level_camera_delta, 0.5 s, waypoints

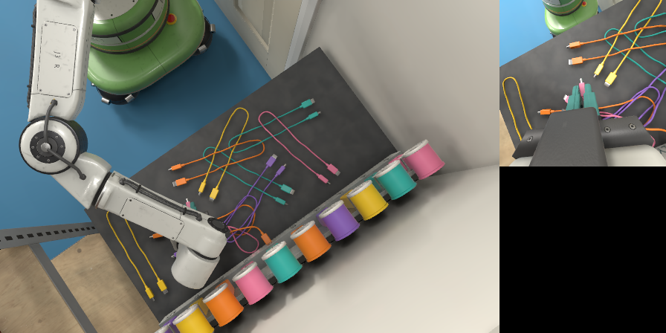R -143 1064 -3, -17 86 48, 95 0 32, 10. Base. Camera 1124, 0 100 10, 100 0 0

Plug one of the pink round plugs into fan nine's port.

R514491492500544500490 B500500500
